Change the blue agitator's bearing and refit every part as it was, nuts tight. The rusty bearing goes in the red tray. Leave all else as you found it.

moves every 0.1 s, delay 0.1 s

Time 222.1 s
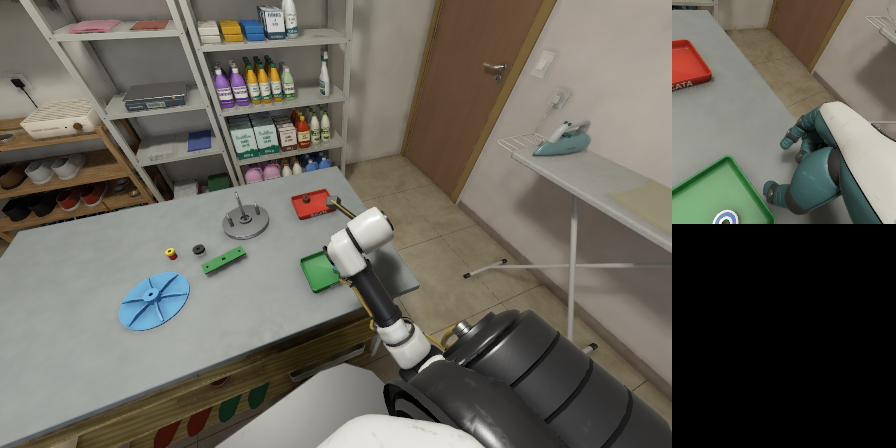C547 R517626356476596516554499584025t515519624i515575626m506543574r490540566l479539559e547629272 E467545

R495502497500481500500
R494502497500481500500
R493502497500481500500
R493501496500480500500
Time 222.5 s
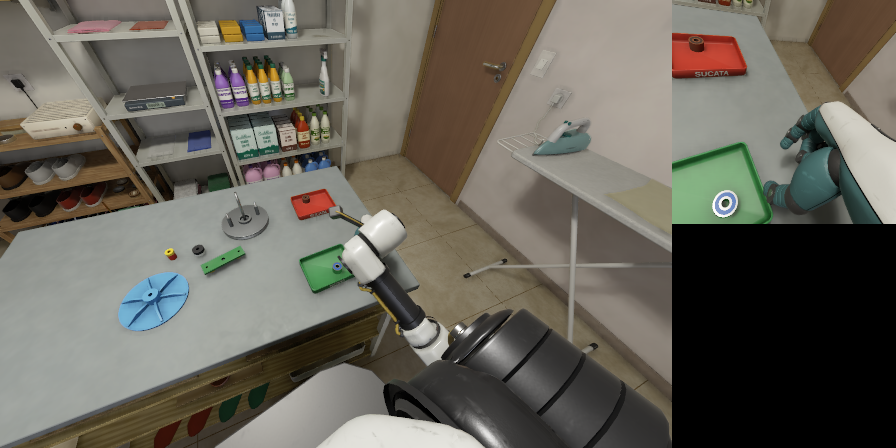C547 R514628355473596508530500596025t515519624i515575626m506543574r490540566l479539559e562625273 E467545

R493502496500480501500
R494502497500480501500
R494503497500480500500
R493502497500481500500
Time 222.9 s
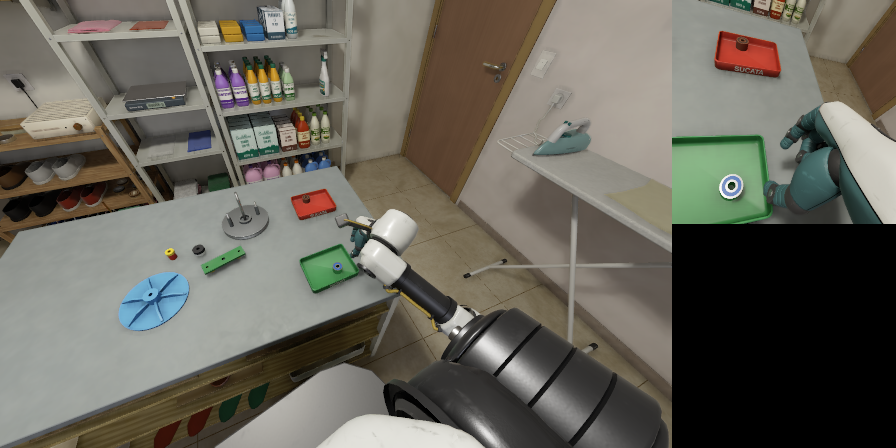C547 R512629353471596500502500600025t515519624i515575626m506543574r490540566l479539559e581613277 E467545

R493503497500481500500
R493503498500481501500
R493503498500481501500
R493503498500481500500
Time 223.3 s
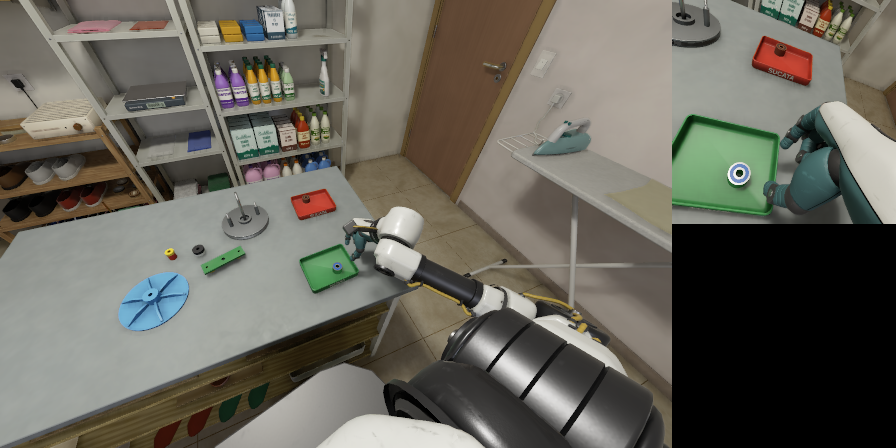C547 R510631352472596493475500597025t515519624i515575626m506543574r490540566l479539559e594598283 E467545

R493503498500480500500
R493503499500480500500
R493504498500480500500
R493504498500481500500
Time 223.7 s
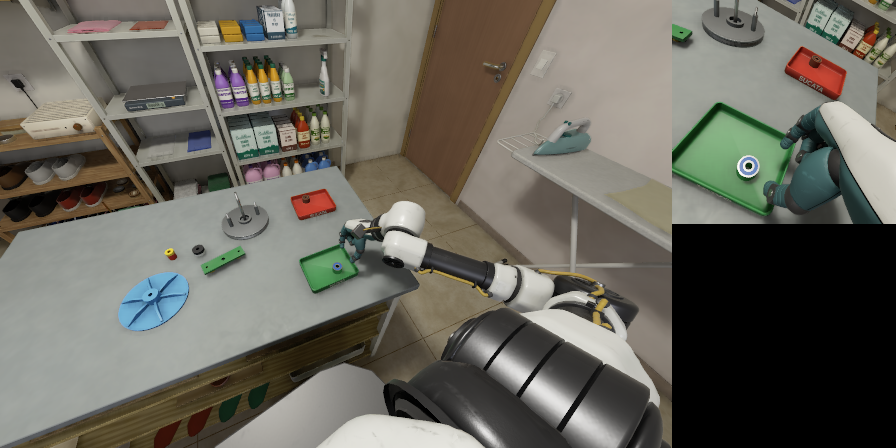C547 R508632350475596485449500586025t515519624i515575626m506543574r490540566l479539559e598588289 E467545

R494504498500481500500
R494503498500481500500
R493503498500480500500
R493504498500480500500
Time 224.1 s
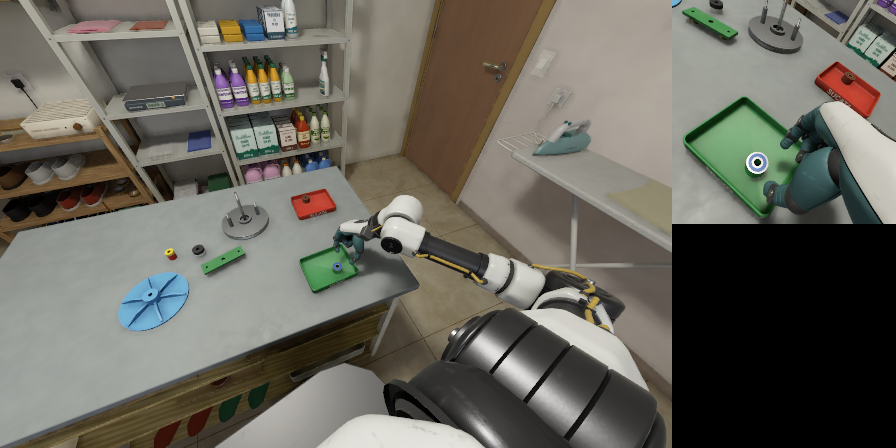C547 R506634349480596479428500570025t515519624i515575626m506543574r490540566l479539559e595591291 E467545

R494504497500480500500
R494503497500480500500
R494503497500481500500
R494503497500482500500
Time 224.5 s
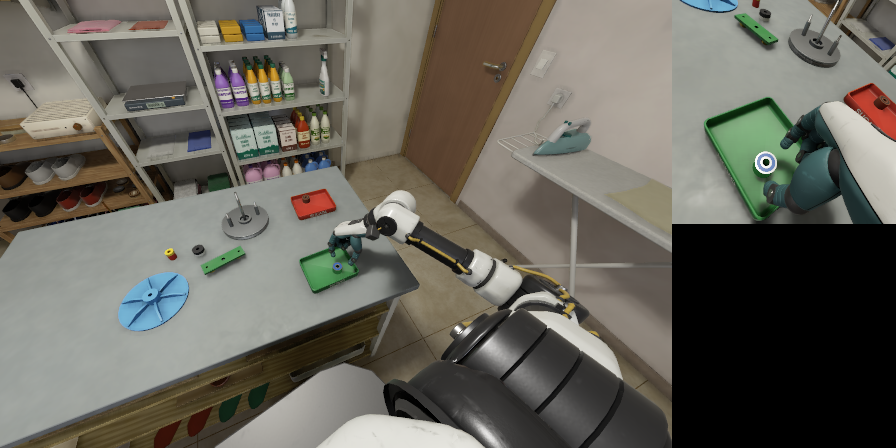C547 R505636348487596474412500547025t515519624i515575626m506543574r490540566l479539559e588598293 E467545

R494503497500482500500
R495502497500485500500
R496501498500490500500
R498500498500495500500
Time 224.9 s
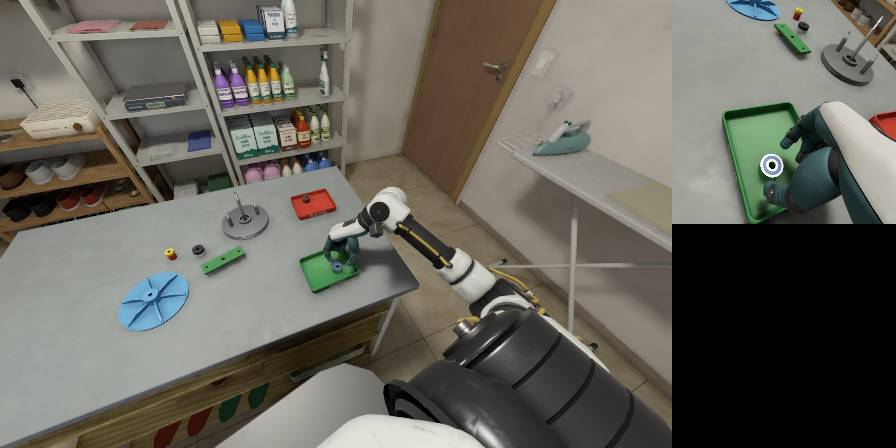C547 R503638347493596472403500524025t515519624i515575626m506543574r490540566l479539559e579605296 E467545

hold
hold
hold
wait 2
R500499500
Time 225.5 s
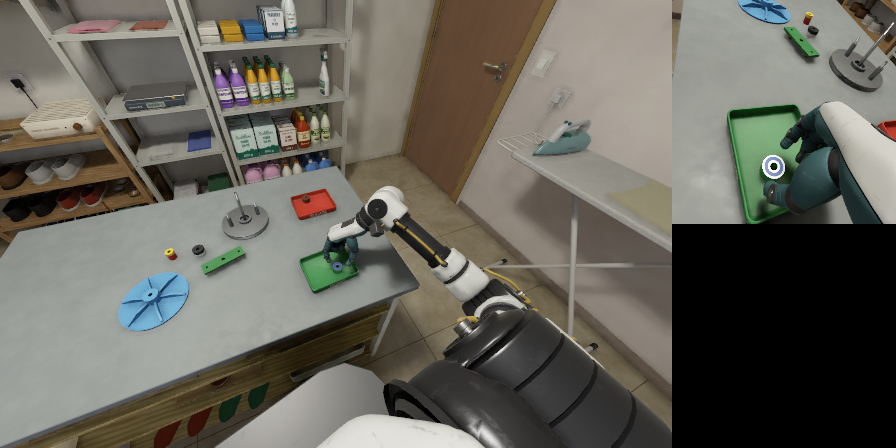C547 R502638347494596471402500520025t515519624i515575626m506543574r490540566l479539559e577606296 E467545

hold
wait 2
R497505499t500503500i500496500
R496511499t501508499i501492499m500500498r500500498l500500499
R496514498t500503500i500496500m499500500r499500500l499500500
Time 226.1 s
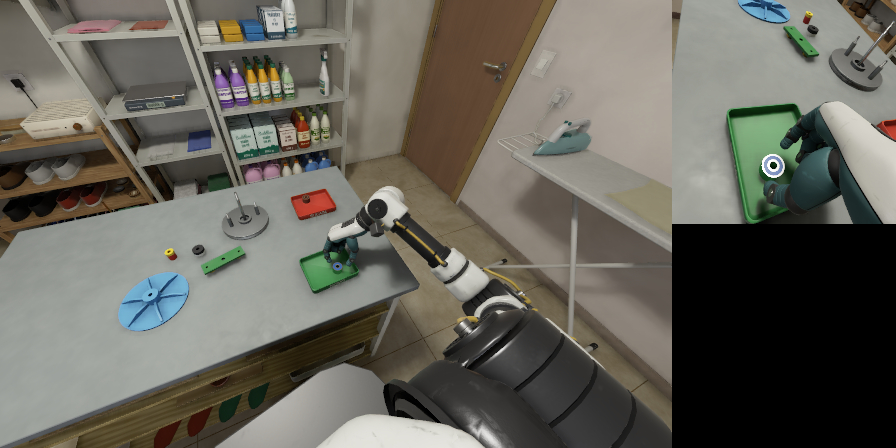C547 R502639347494596471402500520024t515519624i515575626m506543574r490540566l479539559e577607296 E467545

R497511498t500499500i500501500m500500501r500500501l500500501
R498507498r500500501l500500501
hold
hold
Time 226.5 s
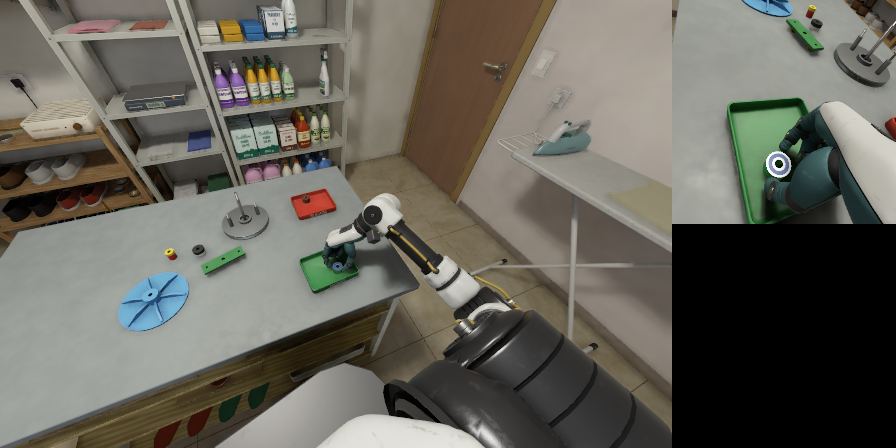C547 R501644347494596471402500520021t515522624i515572625m506543574r490540566l478539560e574610294 E467545

hold
Rt500512500i500488500
hold
Rt500512500i500488500
Rt501502499i501496498
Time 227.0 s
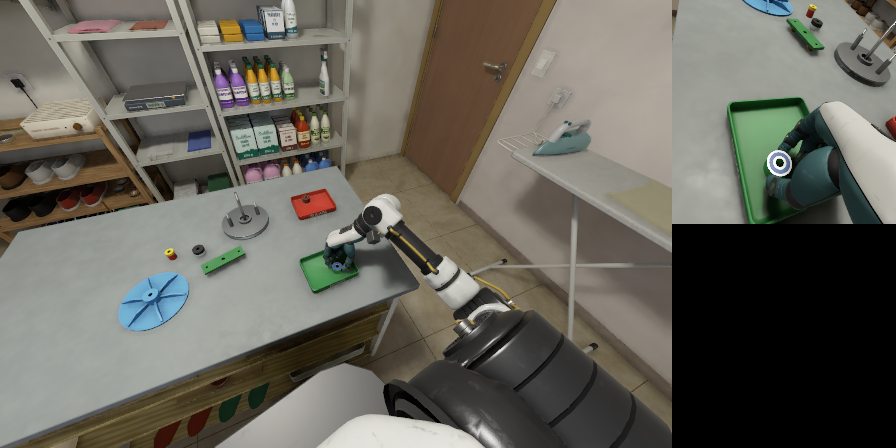C547 R501644347494596471402500520012t515527625i515566626m506543574r490540566l478539560e574610294 E467545

Rt501508497i502490496m500500497r500500497l501501498
Rt502515495i503484494
Rt502517495m500500497r500500497l501500497
Rt502518495i502484495m500500497r500500497l501500497
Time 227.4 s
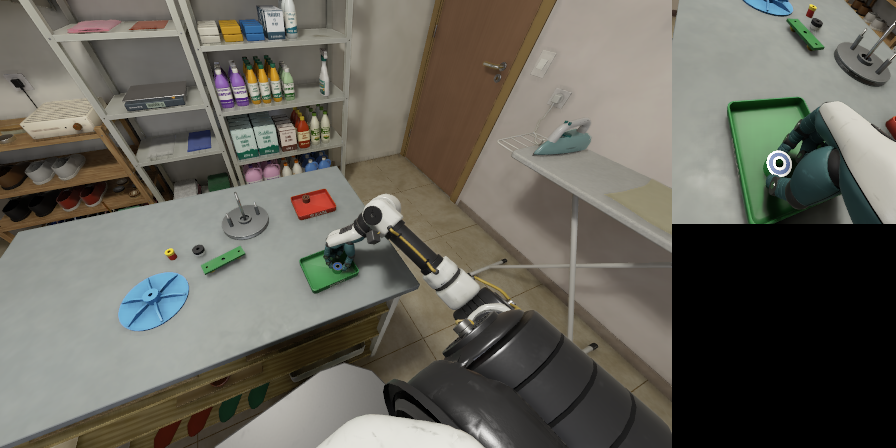C547 R501644347494596471402500520012t515527624i516564625m507543572r490540564l479540558e574610294 E467545

Rm500500497r500500497
Rm500500497r500500497l500500498
R499494500m500500497r500500497l500500498
R499486500
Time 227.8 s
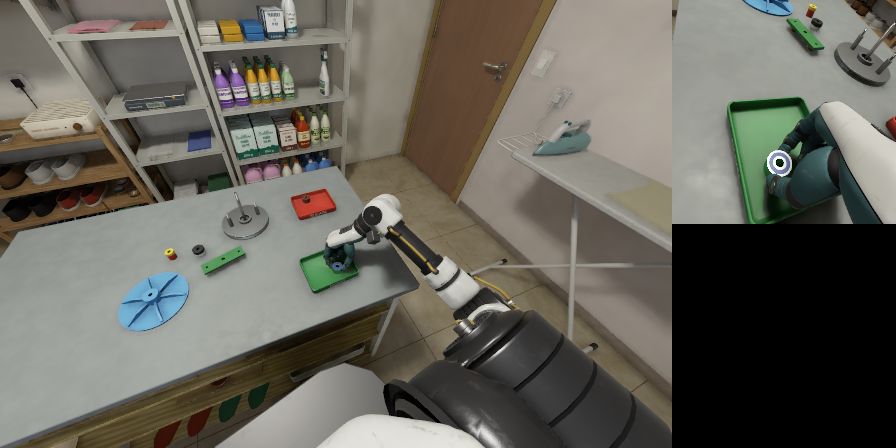C547 R501644347494596471402500520011t515527624i515564625m507544569r490540561l479540555e574610294 E467545

R499476500m500500497r500501497l500501498
R500467499
R500466499m500500497l500501498
R499471499
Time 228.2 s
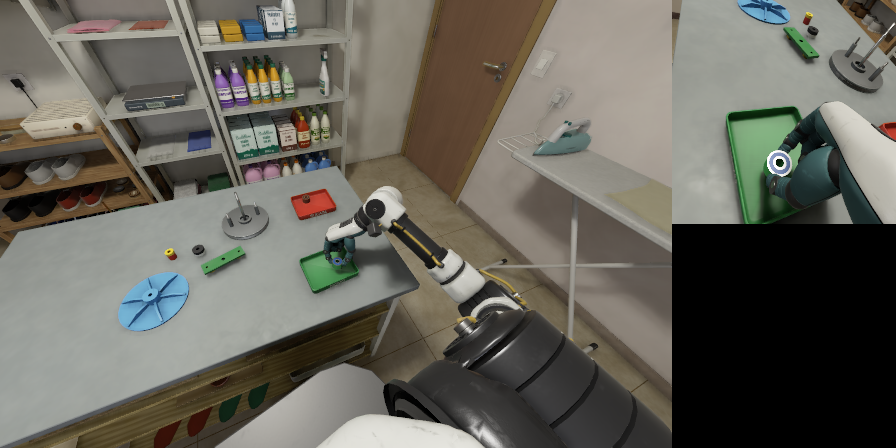C547 R501636347494596471402500520011t515527624i515564625m507544565r490541558l478541553e577606297 E467545

R499482499m500501498r499501499l500501499
R499491499
hold
Rr500502499
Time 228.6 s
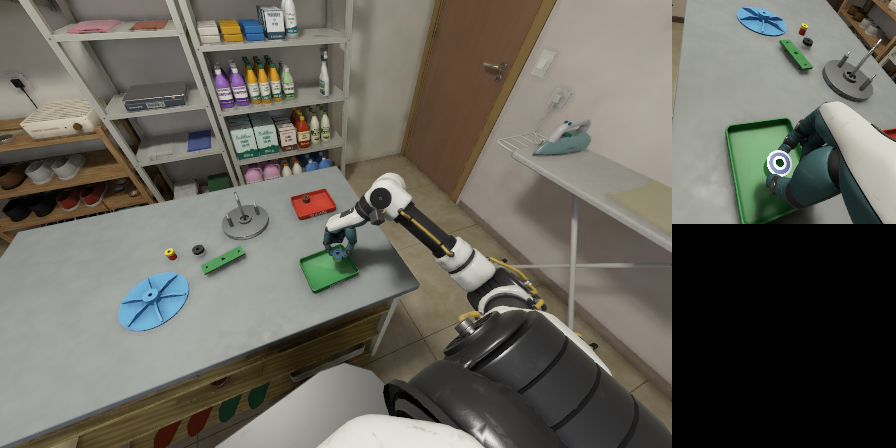C547 R501629347494596471402500520012t515527624i515564625m507544563r490541556l478542551e579602300 E467545

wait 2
B500500507
B500500519
B500500533
B500500545
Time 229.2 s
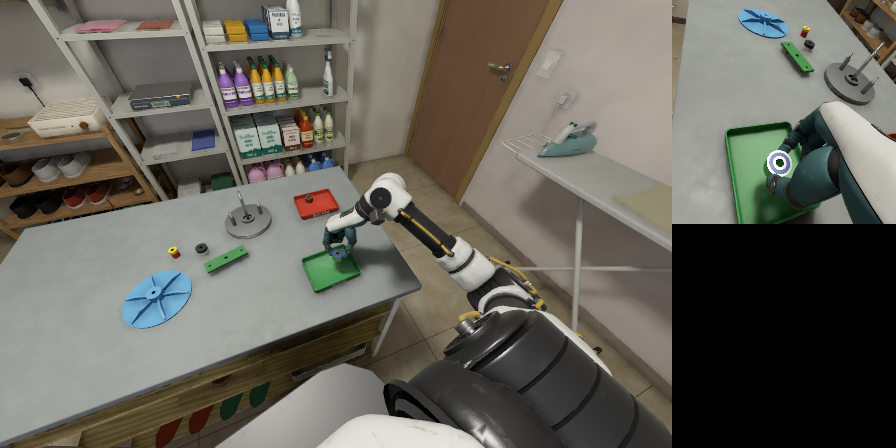C547 R501629347494596471402500520012t515527624i515564625m507545563r490543556l478542551e579602300 E467545

B500500556
B500500564
B500500572
B500499575
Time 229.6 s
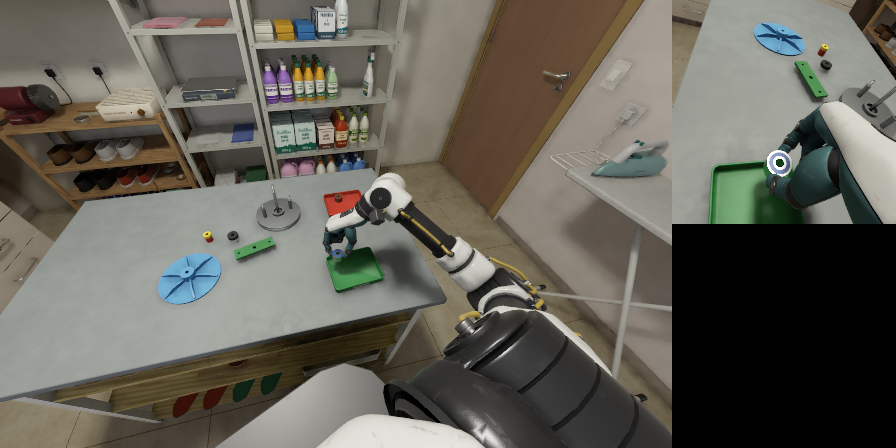C547 R501629347494596471402500520012t515527624i515564625m507545563r490543556l478542551e579602300 E467545

B499499577
B499500575
B500500571
B500500565
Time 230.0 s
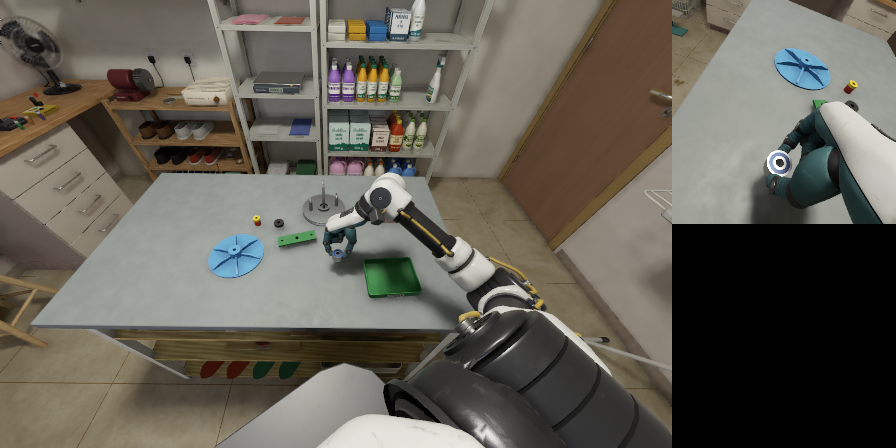C547 R501629347494596471402500520012t515527624i515564625m507545563r490543556l478542551e579602299 E467545

B500500557
B500500546
B500500534
B500500520
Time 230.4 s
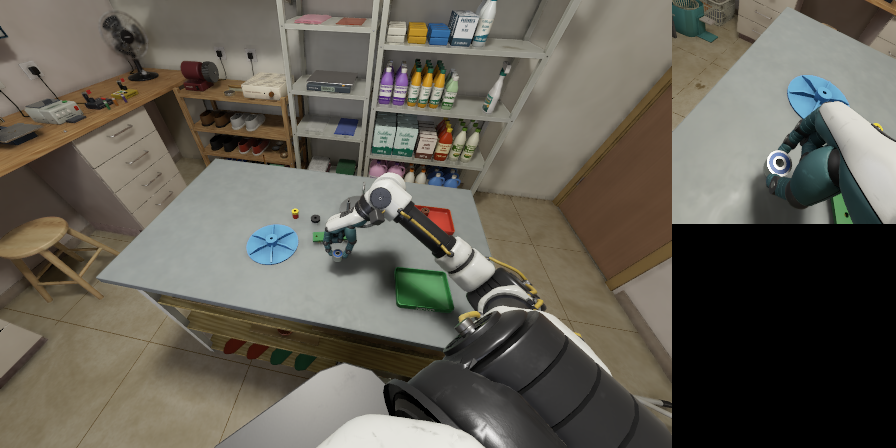C547 R501629347494596471402500520012t515528624i515564625m507545563r490543556l478542551e579602299 E467545

R500498498501500500500
hold
hold
R499498499
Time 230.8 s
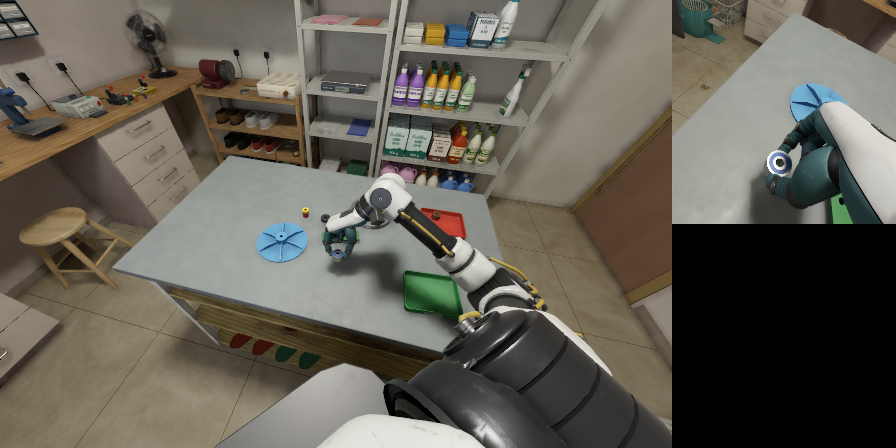C547 R502629347494596472402500520012t515528624i515564625m507545563r490543556l478542551e579602299 E467545

hold
hold
R500489501
R502479505500501500500
R509473518500507500500
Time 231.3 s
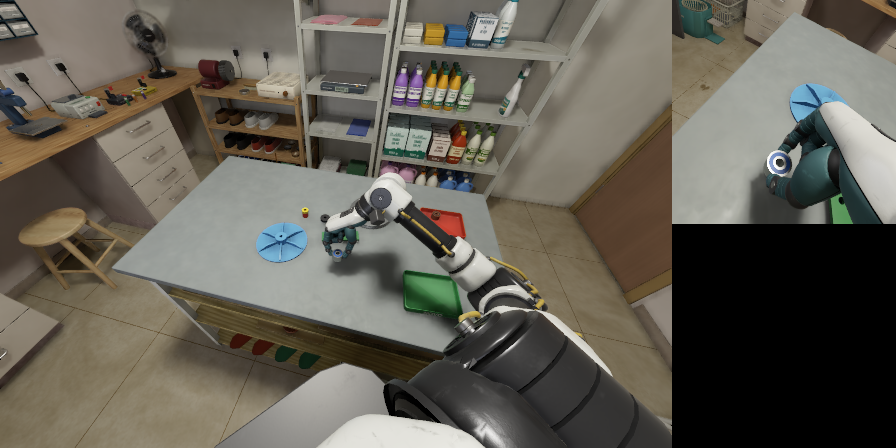C547 R501628347494596472402500520012t515528624i515564625m507545563r490543556l478542551e580601300 E467545

R516473531500513500500
R521474541500517500500
R522475544500517500500
R523477545500518500500
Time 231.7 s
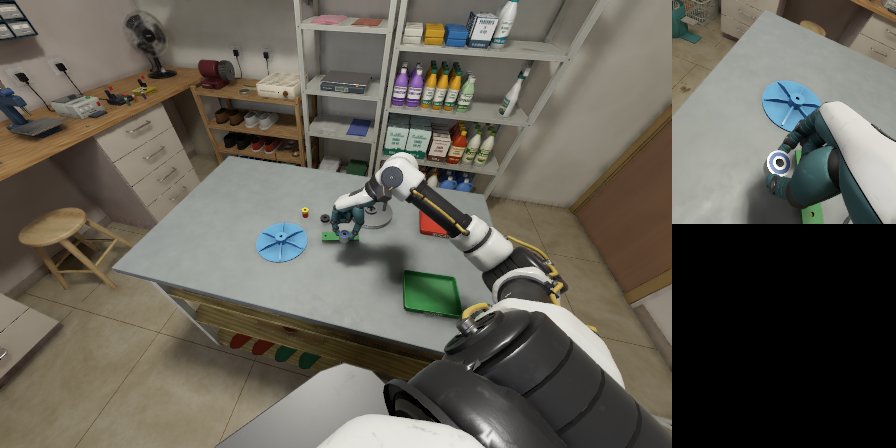C547 R507618358490596473406500534012t515528624i515564625m507545563r490543556l478542551e585590305 E467545

R523479546500518500500
R524483547500518500500t501518494
R524487547500518500500
R524492547501518499500
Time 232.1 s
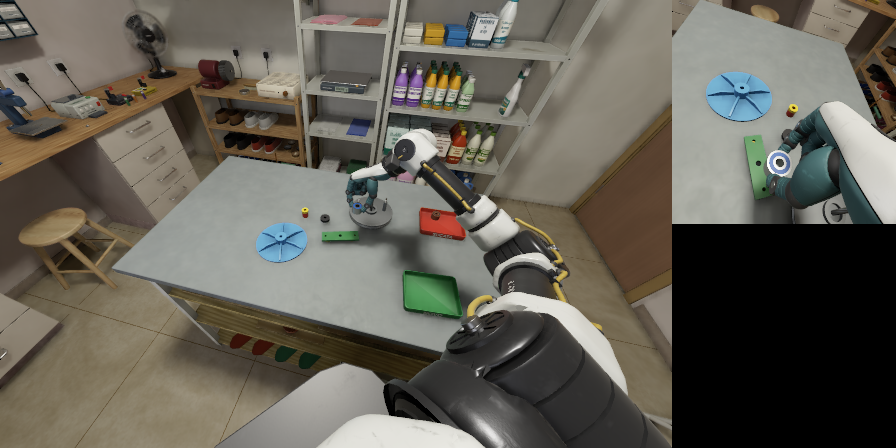C547 R516610378483595476418500557012t515528624i515565625m507545563r490543556l478542551e583585310 E467545

R524495548501518499500
R524498547500517500500
R522499544500516500500
R517499534500513499500
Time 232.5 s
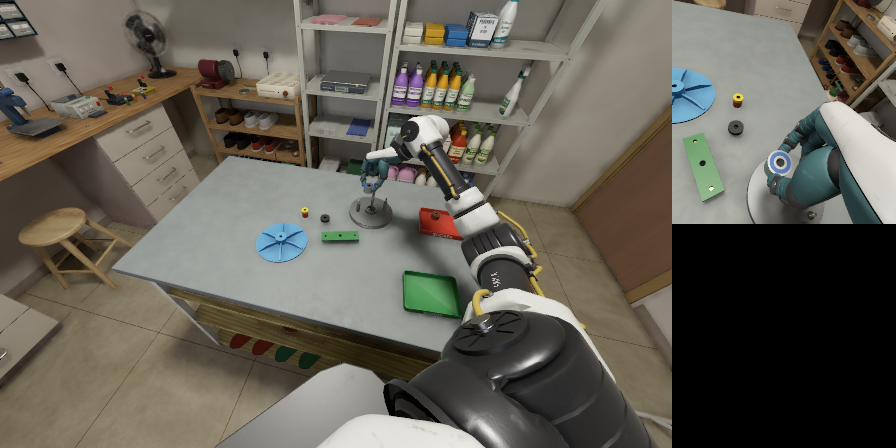C547 R526608398477595480434500575011t514528624i515565625m507545563r490543556l478542551e574587316 E467545

R512498523501509499500
R506498511501505499500
hold
hold
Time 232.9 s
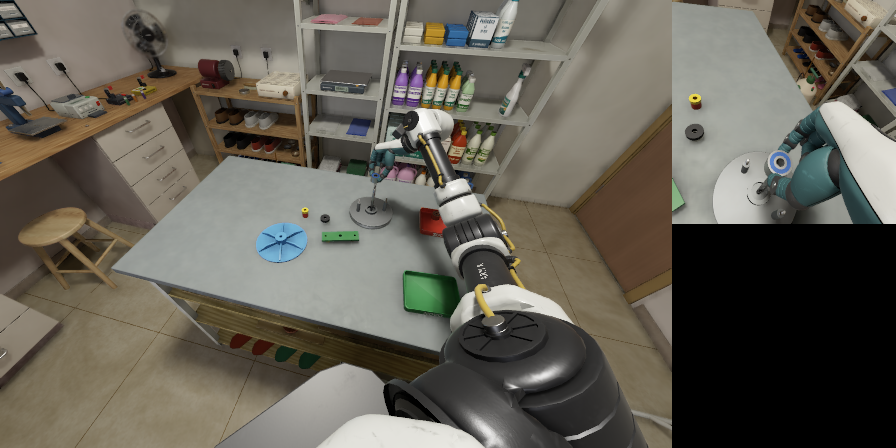C547 R532608409475595483445500584011t514528624i515565625m507545563r490543556l478542551e566586321 E467545

hold
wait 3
R499497498
hold
hold
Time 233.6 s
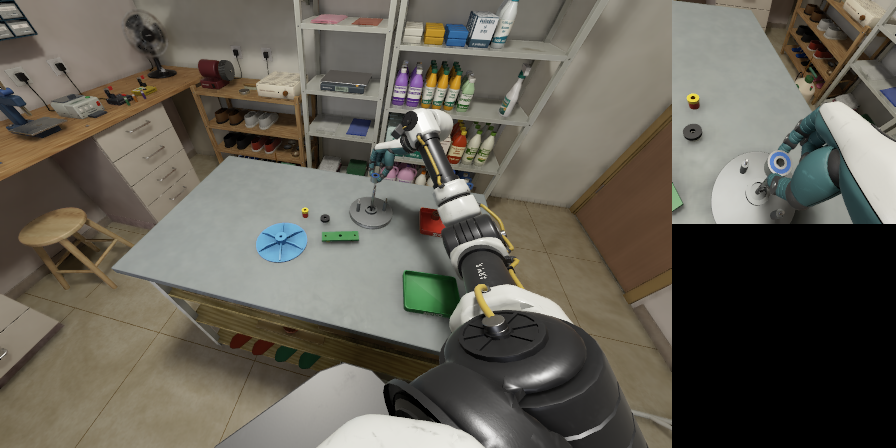C547 R532608409476596484445500584011t514528624i515565625m507545563r490543556l478542551e566586321 E467545

R500497498
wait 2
R501501498
R503505498
R503509498
R501511498
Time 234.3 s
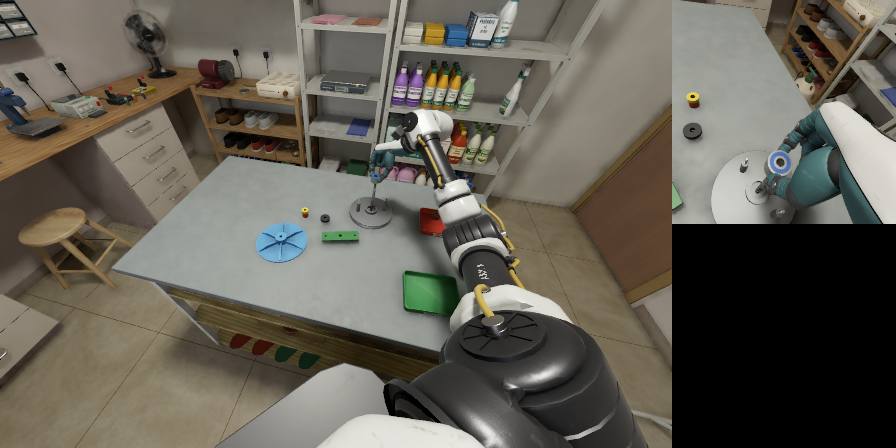C547 R532609409476596484445500584011t514528624i515565625m507545563r490543556l478542551e567586321 E467545

R500514498t503517495
R499518498
R500522498
R500525498
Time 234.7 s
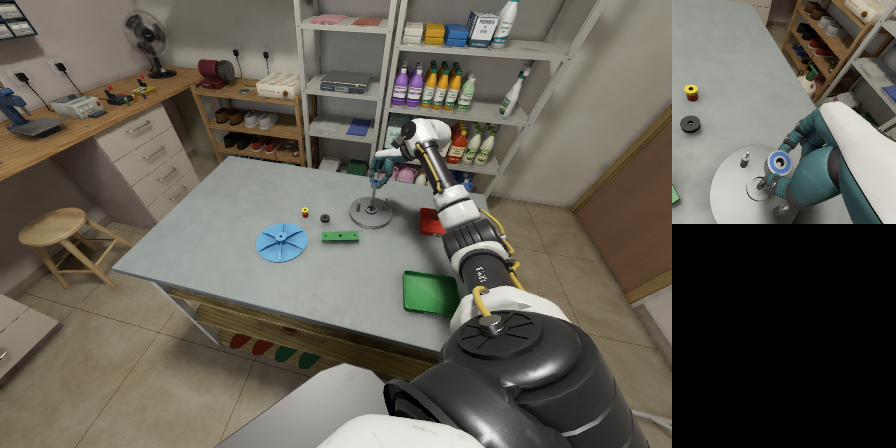C547 R533615409476596484445500584011t515528624i515565625m507545563r490543556l478542551e567588319 E467545

R500530498
R499534498
R499530498
R500523498
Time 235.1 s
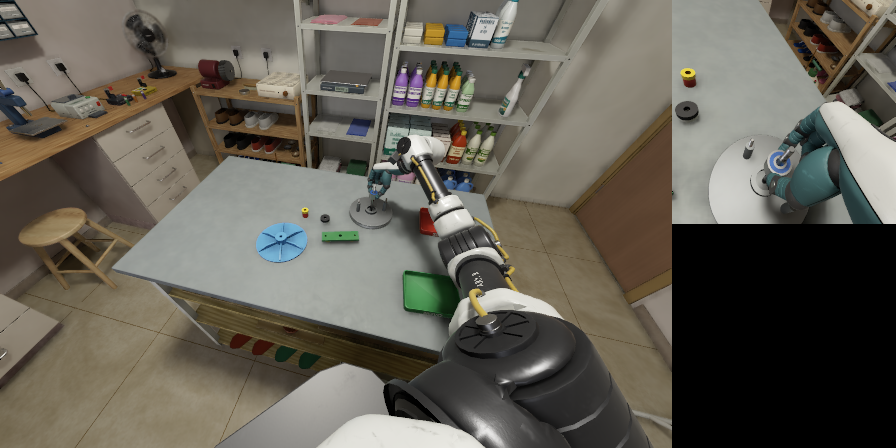C547 R533627409475596484445500584011t515528624i515565625m507545563r490543556l478542551e565592318 E467545

R499516498
R499511498
R500505498
R500501498
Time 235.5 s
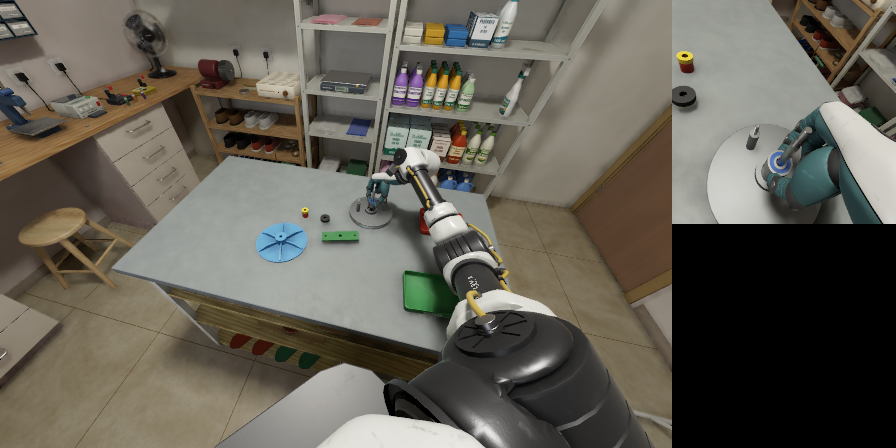C547 R533635409476596484445500584011t515528624i515565625m507545563r490543556l478542551e563594317 E467545

hold
hold
R500498499
hold
hold
